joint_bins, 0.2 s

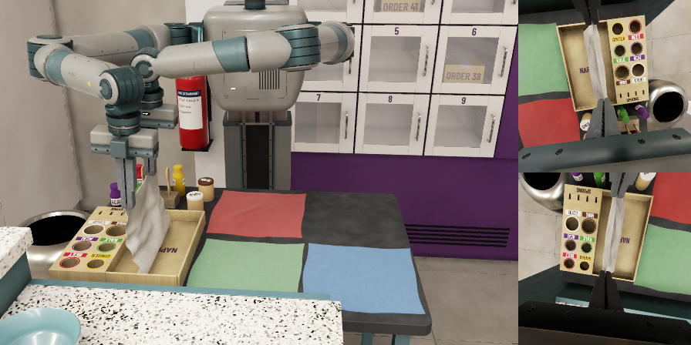R joints 96 38 -95 87 93 -92 -127, 677 -264 186, -1 -6 -100, 8 100 -6, 2. L joints 100 -14 -96 78 -78 79 87, 504 -251 186, -1 -7 -100, -7 -100 7, 2. Torso joints 715. Base. Camera 1724 40 731, -91 -2 -41, -2 100 -1

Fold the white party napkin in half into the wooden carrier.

137 128 125 127 131 121 126 0 133 128 135 125 132 129 127 0 128 128 128 128
